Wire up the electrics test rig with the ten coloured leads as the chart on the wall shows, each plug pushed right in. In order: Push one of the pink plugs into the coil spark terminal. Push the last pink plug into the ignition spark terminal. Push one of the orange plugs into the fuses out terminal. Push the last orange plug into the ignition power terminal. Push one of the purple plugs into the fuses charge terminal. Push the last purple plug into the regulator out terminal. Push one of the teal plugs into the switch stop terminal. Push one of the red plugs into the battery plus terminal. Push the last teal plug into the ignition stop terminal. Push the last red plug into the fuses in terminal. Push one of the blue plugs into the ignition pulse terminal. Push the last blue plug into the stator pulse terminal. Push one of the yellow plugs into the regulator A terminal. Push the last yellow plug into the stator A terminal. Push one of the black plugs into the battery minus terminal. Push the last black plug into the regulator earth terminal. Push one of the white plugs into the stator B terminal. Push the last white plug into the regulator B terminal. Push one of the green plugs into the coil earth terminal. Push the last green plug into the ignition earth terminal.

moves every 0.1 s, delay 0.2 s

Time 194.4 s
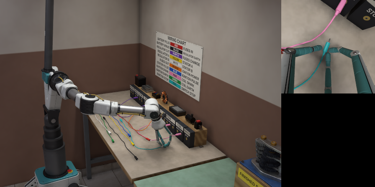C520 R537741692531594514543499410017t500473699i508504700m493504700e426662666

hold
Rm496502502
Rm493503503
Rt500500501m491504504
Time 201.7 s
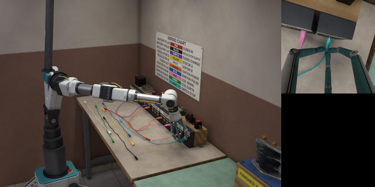C520 R559731690524597499511497401006t500483699i506503700m496502700e451653691

Rt500506498i491496497m510494496
Rt500510496i486493494m515491493
Rt500508497i489495495m512493494
R498497500t500508498i487494495m514492494
R499496501t500510497i485493494m516491493
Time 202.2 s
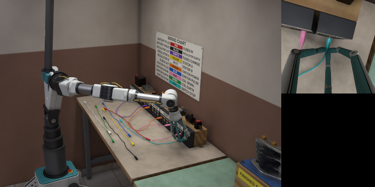C520 R559731690524597499510497401003t500486699i505502700m496502700e451653692

R501496503t500511496i484492493m517490492
R504496505m518490492
R506496508t500513496i482491492m520489491
R509496510t500514495i480489490m522487489
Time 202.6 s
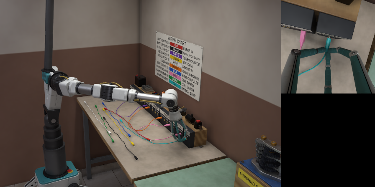C520 R559731690523597499510497401002t500486699i505501699m496502700e452653692

R510496512t500515495i479488490m524486488
R508497510
R501498504t500514495
R495499499
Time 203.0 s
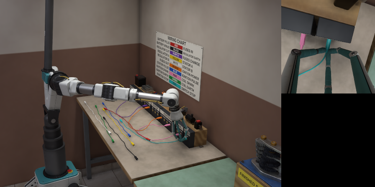C520 R561731691523597499510496401001t500488698i503503699m496503701e454654696

R494499497
hold
hold
Ri479488489
